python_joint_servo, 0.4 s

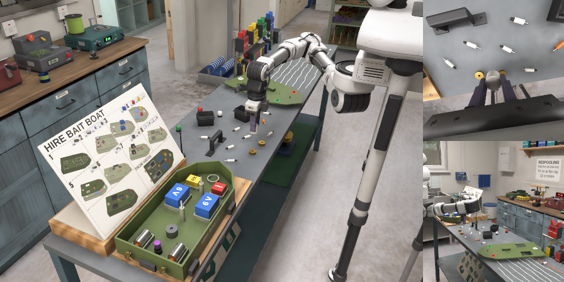R joints 56 100 -81 138 -77 89 79, 550 75 96, 0 0 -100, 4 -100 0, 30. Torso joints 630. Base. Camera 149 1178 790, 39 -74 -55, -89 -46 -2
arm.servo_j([0.985, 1.739, -1.407, 2.402, -1.337, 1.559, 1.387])
arm.gripper.move(0.030)
torso.move(0.630)
base.move(0.000, 0.000, 0.000)

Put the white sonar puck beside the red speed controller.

arm.servo_j([0.622, 1.805, -1.439, 2.224, -1.305, 1.534, 1.579])
arm.gripper.move(0.000)
torso.move(0.629)
